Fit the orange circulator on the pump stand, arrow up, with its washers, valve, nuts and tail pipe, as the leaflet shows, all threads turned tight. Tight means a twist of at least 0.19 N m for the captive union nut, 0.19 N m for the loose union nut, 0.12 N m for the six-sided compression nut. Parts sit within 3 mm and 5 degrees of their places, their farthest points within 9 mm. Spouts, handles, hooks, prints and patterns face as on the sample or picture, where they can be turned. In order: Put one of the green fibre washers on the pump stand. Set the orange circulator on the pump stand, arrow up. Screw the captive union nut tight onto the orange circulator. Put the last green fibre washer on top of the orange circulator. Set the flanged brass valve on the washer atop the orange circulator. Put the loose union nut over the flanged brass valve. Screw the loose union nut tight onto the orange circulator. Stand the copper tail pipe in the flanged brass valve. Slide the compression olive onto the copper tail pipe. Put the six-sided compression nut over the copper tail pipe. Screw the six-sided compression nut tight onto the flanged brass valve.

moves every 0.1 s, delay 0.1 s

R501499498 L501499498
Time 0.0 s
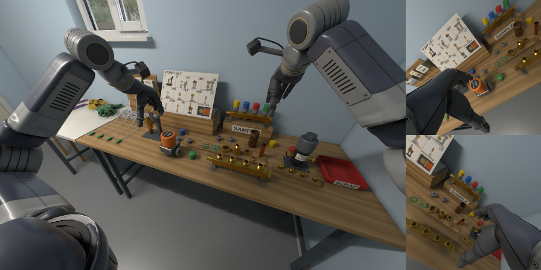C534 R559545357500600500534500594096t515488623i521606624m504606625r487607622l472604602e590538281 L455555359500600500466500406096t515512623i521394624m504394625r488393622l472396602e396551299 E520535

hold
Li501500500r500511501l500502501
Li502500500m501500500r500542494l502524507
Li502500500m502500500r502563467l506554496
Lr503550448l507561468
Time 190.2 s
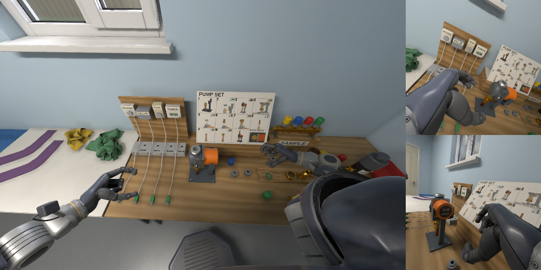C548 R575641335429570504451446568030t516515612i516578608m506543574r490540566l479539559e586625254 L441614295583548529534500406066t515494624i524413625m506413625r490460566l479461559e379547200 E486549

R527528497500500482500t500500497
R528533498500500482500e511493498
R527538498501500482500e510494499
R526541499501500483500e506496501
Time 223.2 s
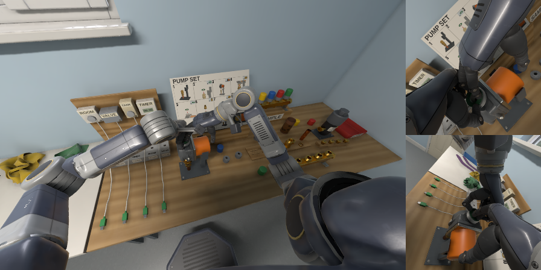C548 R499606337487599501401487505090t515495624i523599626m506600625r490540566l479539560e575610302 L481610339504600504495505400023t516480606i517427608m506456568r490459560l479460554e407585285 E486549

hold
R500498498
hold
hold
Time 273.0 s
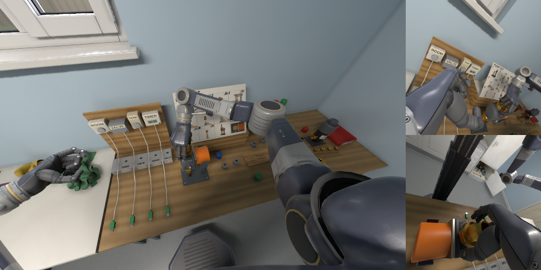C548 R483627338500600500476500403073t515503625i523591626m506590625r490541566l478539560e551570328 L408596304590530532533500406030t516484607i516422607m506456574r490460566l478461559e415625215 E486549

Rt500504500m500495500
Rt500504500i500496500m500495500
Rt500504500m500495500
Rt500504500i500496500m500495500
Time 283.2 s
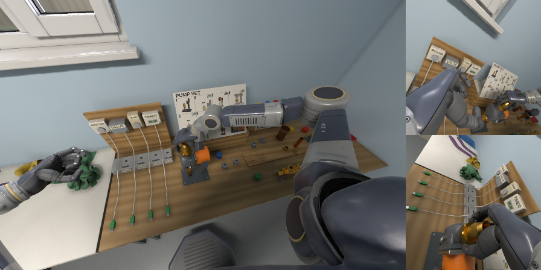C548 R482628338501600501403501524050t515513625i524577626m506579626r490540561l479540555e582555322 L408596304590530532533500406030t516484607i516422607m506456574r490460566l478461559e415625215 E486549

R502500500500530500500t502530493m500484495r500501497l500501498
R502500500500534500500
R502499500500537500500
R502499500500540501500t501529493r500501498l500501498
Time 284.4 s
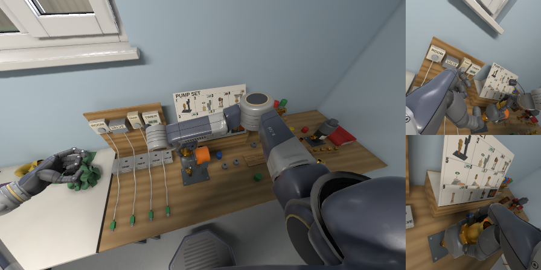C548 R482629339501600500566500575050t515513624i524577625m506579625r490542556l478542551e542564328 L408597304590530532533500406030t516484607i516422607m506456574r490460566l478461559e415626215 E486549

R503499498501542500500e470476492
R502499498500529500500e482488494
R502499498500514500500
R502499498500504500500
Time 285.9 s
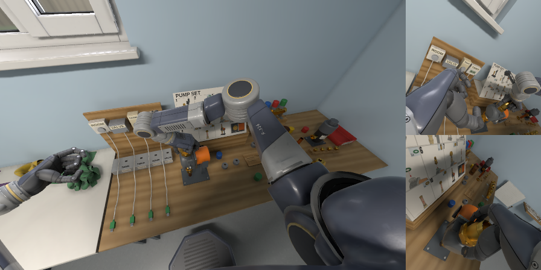C548 R483628339501600500596499527064t515506624i524585626m506586626r490541557l478541551e528553326 L408596304590530532533500406030t516484607i516422607m506456574r490460566l478461559e415625216 E486549

Rl500499503
Rr500500502l501498503
R501499499500499500500t500501500r500500502e499495499
R501499499500495500500r500500502l501499502e498489498
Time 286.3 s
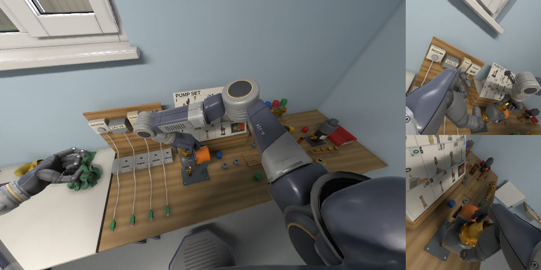C548 R483628339501600500596499527073t515502624i523591626m506590626r490540563l479538557e528552326 L408596304590530532533500406030t516484607i516422607m506456574r490460566l478461559e415625215 E486549

R501499499500487500500r500500502l500500501e500485498
R501499499500477500500r500500502
R501499500500463500500l500501501e514483501
R502500500500451500500r500500501
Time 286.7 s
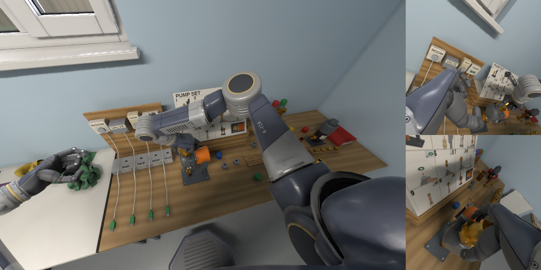C548 R483628339501600500589499546072t515503624i523591626m506590626r490540565l479538558e529547325 L408597304590530532533500406030t516484607i516422607m506456574r490460566l478461559e415625215 E486549

R502499499500446500500l500501501
R501499498500445500500
R501499498500446500500e541484500
R501499498499446500500e545483497
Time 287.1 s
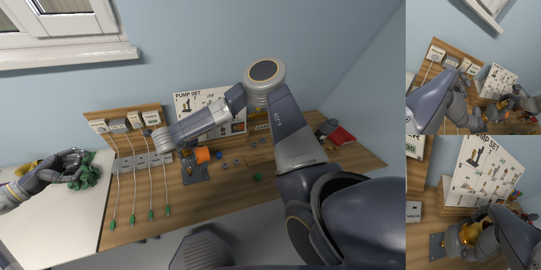C548 R482628339501600501529499596072t515503624i523591626m506590626r490540566l479539559e542540326 L408596304590530532533500406030t516484607i516422607m506456574r490460566l478461559e415625216 E486549

R500499499499445500500e547485494
R501500499500448501500e544488492
R502499499500457501500
R502499499500466501500
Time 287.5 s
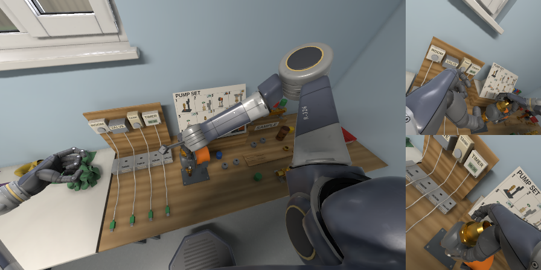C548 R482628338501600500450500586072t515503624i523591626m506590626r490540566l479539559e560533324 L408596304590530532533500406030t516484607i516422607m506456574r490460566l478461559e415625216 E486549

R501499500500470500500e518501496
R500500500499473500500e515504498
R500499500500477501500e511504498
R501499500501479501500e513511500
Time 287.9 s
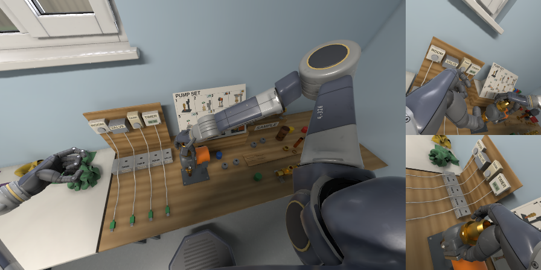C548 R482628338501600500415501553072t515503624i523591626m506590626r490540566l479539559e569532322 L408597304590530532533500406030t516484607i516422607m506456574r490460566l478461559e415625216 E486549

R501500499500480500500e520527503
R502500499500480500500e523544504
R502500498500479500500e524551502
R501499499500473500500e517565501
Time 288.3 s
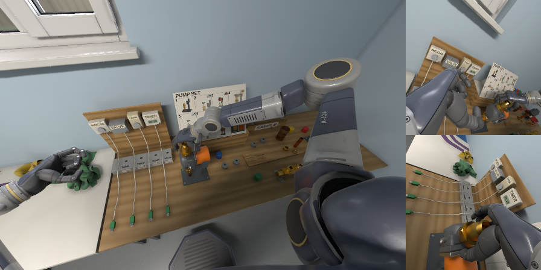C548 R482628338500600500403500525072t515503624i523591626m506590626r490540566l479539559e577542322 L408596304590530532533500406030t516484607i516422607m506456574r490460566l478461559e415625216 E486549

R501499499500466500500e507571499
R502500499501462500500e492557500
R502501499501456499500
R501501498500449499500
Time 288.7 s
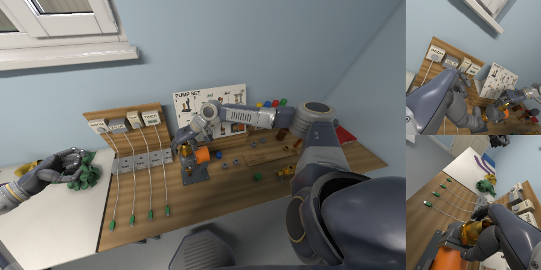C548 R482628338500600500402500478072t515503624i523591626m506590626r490540566l479539559e580569322 L408596304590530532533500406030t516484607i516422607m506456574r490460566l478461559e414625215 E486549

R500500498500445500500e450503514
R501499499500445500500
R501498499501455499500e452488509
R501499498501468499500
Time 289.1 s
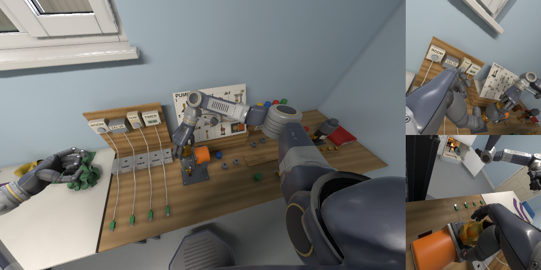C548 R483628338500600500448500415072t515503624i523591626m506590626r490540566l479539559e560573327 L408596304590530532533500406030t516484607i516422607m506456574r490460566l478461559e415625215 E486549

R502499499501483500500
Re493496501
hold
R502500500500500499500
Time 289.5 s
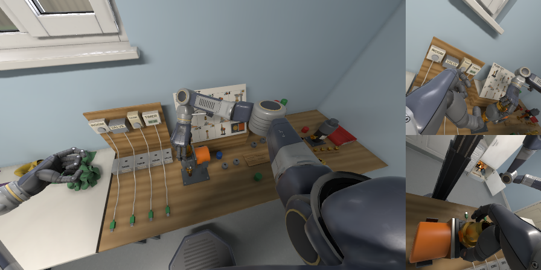C548 R483628338500600500476500403072t515503624i523591626m506590626r490540566l479539559e552570328 L408596304590530532533500406030t516484607i516422607m506456574r490460566l478461559e415625215 E486549

hold
hold
R501499499t500504500i500497500m500497500
R501498499501500501500t500506500i500496500m500495500
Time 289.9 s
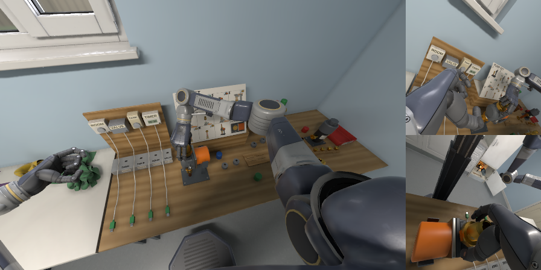C548 R483628338501600500476500403072t515503624i523591626m506590626r490540566l479539559e551569328 L408596304590530532533500406030t516484607i516422607m506456574r490460566l478461559e415625215 E486549

Ri500496500
Rt500505500i500496500m500495500
Rt500505500i500496500m500495500
Rt500505500i500496500m500495500
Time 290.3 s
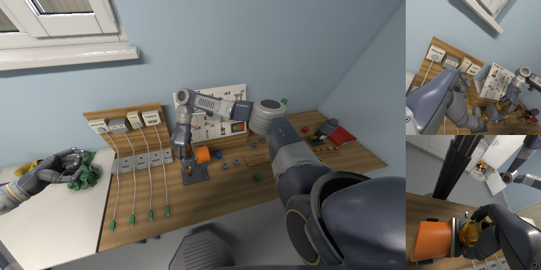C548 R483628338500600501476501403060t515510624i523585626m506584626r490540566l479539559e551569329 L408596304590530532533500406030t516484607i516422607m506456574r490460566l478461559e415625215 E486549

R501500498500502500500t500504500i500496500m500495500
R501500498500505500500t500499500i500495500m500494500
R501499498500511500500i500495500m500499500
R502500499500520500500i500495500
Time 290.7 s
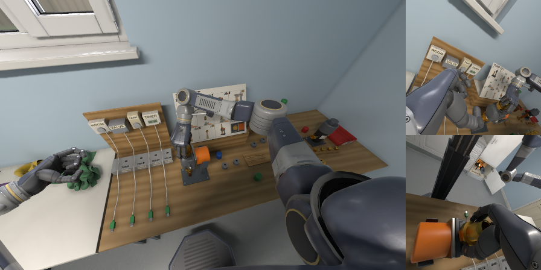C548 R483628338500600501472501404054t515511624i523581626m506580626r490540566l479539559e553569328 L408596304590530532533500406030t516484607i516422607m506456574r490460566l478461559e415625215 E486549

R502500499500536501500i501500500m500498499e537505495
R501500499500549501500t501512499i500495499m500493498r500500499l500500499
R502499500500554501500t502523497i499490498m500488497r500500497l500500497e550497488
R501499499500554501500t503531494i498485497m499485496l501500497
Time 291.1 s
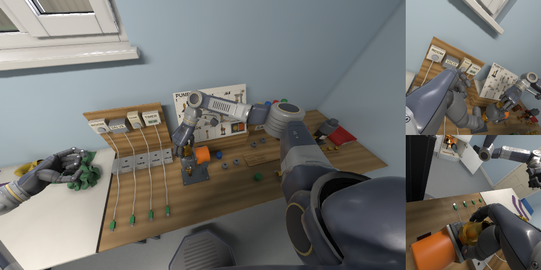C548 R482628338500600501429501430053t514510624i524578625m506579625r490540566l479539559e568572326 L408596304590530532533500406030t516484607i516422607m506456574r490460566l478461559e415625215 E486549

R501499499500548501500r500500497e533479490
R500499499500540501500t503528495r500500497l501501498e517458497
R500499499500536500500m500484496l500500498e499434500
R501499500501530500500m500485496r500500497l500500498e485434500
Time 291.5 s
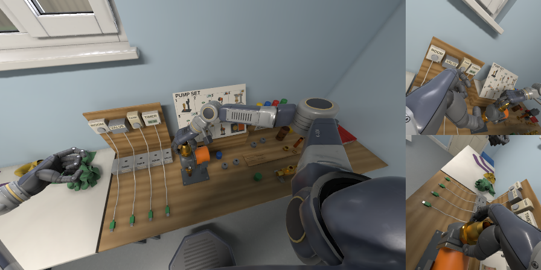C548 R482628338500600500400500494050t514513624i524578625m506578625r491540562l479539556e581561322 L408596304590530532533500406030t516484607i516422607m506456574r490460566l478461559e415625215 E486549

R501499500501524501500r500500497l500500498
R501499499500522501500
R501499499499521500500r499501498l500501498e483476499
R501499499499521500500
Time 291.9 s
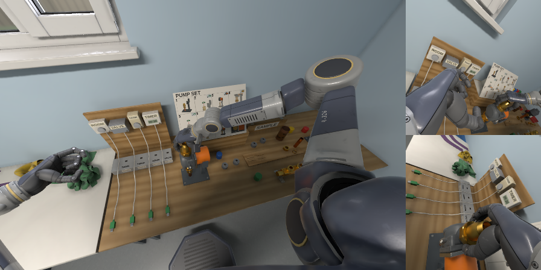C548 R482628338500600501406500534050t515513624i524578625m506578625r491540558l479540553e574536322 L408596304590530532533500406030t516484607i516422607m506456574r490460566l478461559e415625216 E486549

R501499498500525501500
R501499499500532501500r500501499l500501499
R501499499500537501500e489522509
R501499499500543500500
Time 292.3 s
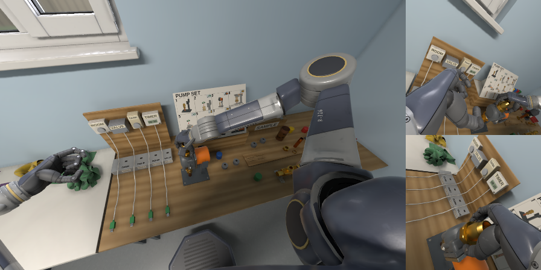C548 R482628338500600500426500567050t514513624i524578625m506578625r490541557l478541552e571539323 L408597304590530532533500406030t516484607i516422607m506456574r490460566l478461559e415625215 E486549

R501499500500550500500r500502499e462517512
R501499500501555500500e450514510
R501499499501556500500
R501499499500548500500e458517503
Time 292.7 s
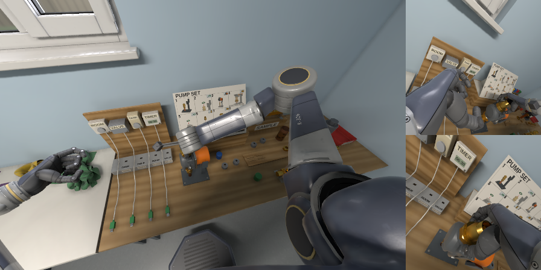C548 R482628339499600500488500599050t515513624i524578625m506578625r490543556l478541551e556546328 L408596304590530532533500406030t516484607i516422607m506456574r490460566l478461559e415625215 E486549

R501499499500536500500
R502499498500522499500
R502498498500510499500
hold
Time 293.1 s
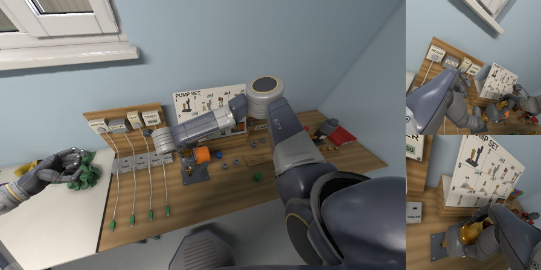C548 R482628339500600501542499591050t514513624i524578625m506578625r490543556l478541551e543552329 L408596304590530532533500406030t516484607i516422607m506456574r490460566l478461559e415625215 E486549

R501499498
Rt502527495i499487498m500486496
Rt501513499i499494500m500493499
Rt500499500i499500500m500500501
Rt500498500i500501500m500501500
Rt500497500i500502500m500502500
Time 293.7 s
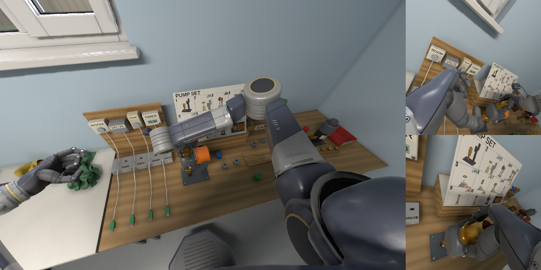C548 R482628339500600501545499590054t514511624i524580625m506581626r490543556l478541551e542553329 L408596304590530532533500406030t516484607i516422607m506456574r490460566l478461559e415625215 E486549

Rt500497500i500503500m500503499
Rt500493500i500508500m500508499r500499502l500499501
Rt501493500i500510500m500510499r500499504l501497503
Ri500507500m500507500r500497505l501498505
Rr500499506
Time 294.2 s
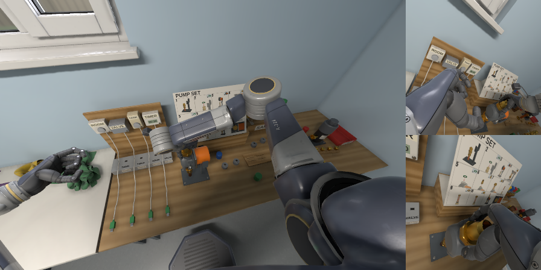C548 R482628339500600501545499590070t515504624i524589626m506590625r490542559l479539553e542553329 L408596304590530532533500406030t516484607i516422607m506456574r490460566l478461559e415625216 E486549

hold
R502499500500499500500r500500504l500500502
R502499500500498500500m500499500
R501499499500492501500l500500502e506494500
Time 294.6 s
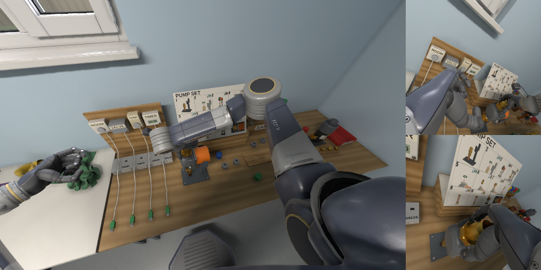C548 R482628339500600501544499590073t515503624i524590626m506591625r490541564l479539557e542552329 L408596304590530532533500406030t516484607i516422607m506456574r490460566l478461559e415625215 E486549

R501500499500483500500t500501500r500500501l500500502
R501499499500473500500
R502499499500464500500e532488499
R502499498500460500500
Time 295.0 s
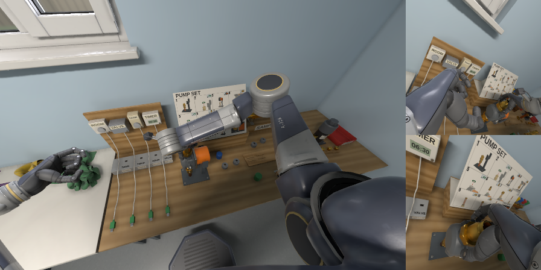C548 R482628339500600500520499598072t515503624i524590626m506590625r490540566l478539559e548550329 L408596304590530532533500406030t516484607i516422607m506456574r490460566l478461559e415625215 E486549

R502499498500458500500e537488494
R501500499500462500500
R501499499500469501500e528492493
R501499499500480501500
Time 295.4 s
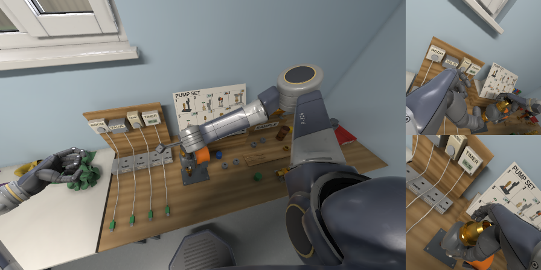C548 R482628339501600500461500592072t515503624i524590626m506590625r490540566l478539559e563544327 L408596304590530532533500406030t516484607i516422607m506456574r490460566l478461559e415625215 E486549

hold
R501499499500498500500
R500499499
hold
